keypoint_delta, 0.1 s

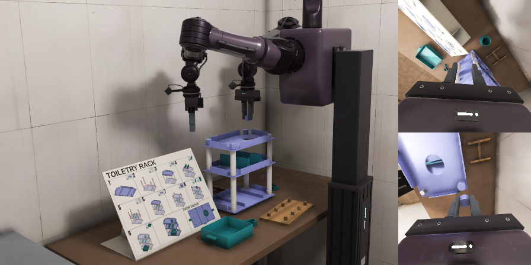R 204 346 1981, -1 100 0, -67 0 74, 23. L -34 336 1724, 1 100 0, 1 0 100, 34. Base. Camera 685, -1 20 98, 100 3 0

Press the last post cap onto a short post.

R531500460487501516516501481 L500500500 B500500500
